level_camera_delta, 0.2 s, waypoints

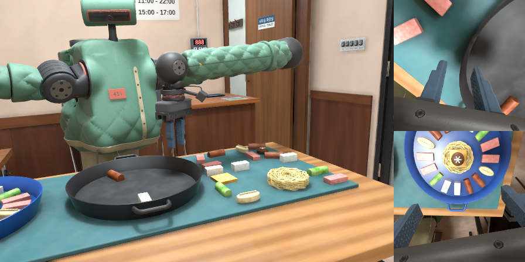R -522 22 608, 0 100 0, -81 0 -58, 110. L -70 218 857, 0 100 0, -54 -1 -84, 34. Base. Camera 313, -1 22 98, 100 5 0

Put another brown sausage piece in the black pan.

R500500500500500500500 L553500514501492500500 B500500500
